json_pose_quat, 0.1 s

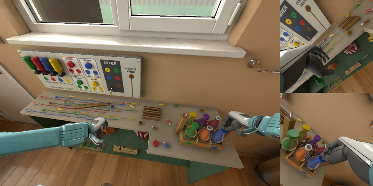R 427 -356 178, 0 -1 -100, 100 -4 0, 0, tips 15 46 123, 24 50 124, 4 48 124. L 360 242 101, -1 0 -100, -100 0 1, 35, tips 15 -22 124, 21 -72 126, 4 -72 126. Base. Camera 126 12 641, 72 10 -69, 14 -99 0
{"right": {"position": [0.427, -0.356, 0.178], "rotation": [0.003, 0.722, 0.691, -0.002], "gripper": 0.000, "thumb": [0.015, 0.046, 0.123], "index": [0.024, 0.050, 0.124], "middle": [0.004, 0.048, 0.124]}, "left": {"position": [0.360, 0.242, 0.101], "rotation": [0.003, 0.709, -0.705, -0.002], "gripper": 0.035, "thumb": [0.015, -0.022, 0.124], "index": [0.021, -0.072, 0.126], "middle": [0.004, -0.072, 0.126]}, "base": [0.000, 0.000, 0.000]}

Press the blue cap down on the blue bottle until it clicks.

{"right": {"position": [0.426, -0.357, 0.172], "rotation": [0.001, 0.722, 0.691, -0.005], "thumb": [0.019, 0.074, 0.108], "index": [0.019, 0.032, 0.115], "middle": [0.005, 0.040, 0.119]}, "left": {"middle": [0.004, -0.073, 0.126]}}
